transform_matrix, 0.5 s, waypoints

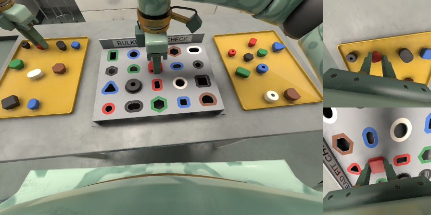R 468 4 58, 0 1 -100, -100 -6 0, 35. L 615 431 28, -1 1 -100, -33 -95 0, 26. Base. Head -2 66. Camera 190 -2 358, 41 -2 -91, -4 -100 0
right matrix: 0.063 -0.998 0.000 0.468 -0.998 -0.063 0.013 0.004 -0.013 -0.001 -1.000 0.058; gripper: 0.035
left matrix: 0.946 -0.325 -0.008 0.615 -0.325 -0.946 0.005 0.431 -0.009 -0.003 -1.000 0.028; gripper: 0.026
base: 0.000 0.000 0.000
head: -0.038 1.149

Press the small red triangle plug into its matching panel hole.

right matrix: 0.063 -0.998 0.000 0.469 -0.998 -0.063 0.014 0.004 -0.014 -0.001 -1.000 0.062; gripper: 0.000
left matrix: 0.945 -0.326 -0.006 0.615 -0.326 -0.945 0.005 0.431 -0.007 -0.003 -1.000 0.027; gripper: 0.000
